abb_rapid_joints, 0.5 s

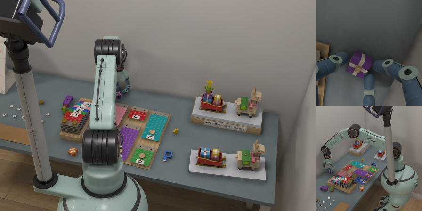R joints -14 55 69 -3 49 32, 584 158 23, -1 0 -100, 96 -27 -1, 35, tips 0 -45 147, 14 8 146, -14 8 146. Torso joints 272. Base. Camera -800 -402 1354, 69 18 -70, 25 -97 -1
MoveAbsJ [-14.5,54.7,69.1,-2.7,48.7,31.9], vmax, fine, tool0;
g_MoveTo 34.7;
Set_thumb [0.0,-44.6,146.7];
Set_index [13.7,7.9,146.4];
Set_middle [-13.7,7.6,146.5];
Set_torso [271.7];
Set_base [0.0,0.0,0.0];

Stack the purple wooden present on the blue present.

MoveAbsJ [-14.5,54.7,69.2,-2.7,48.7,31.9], vmax, fine, tool0;
g_MoveTo 8.2;
Set_thumb [0.0,-35.2,146.7];
Set_index [6.5,3.2,146.5];
Set_middle [-6.6,4.5,146.7];
Set_base [0.0,0.1,0.0];
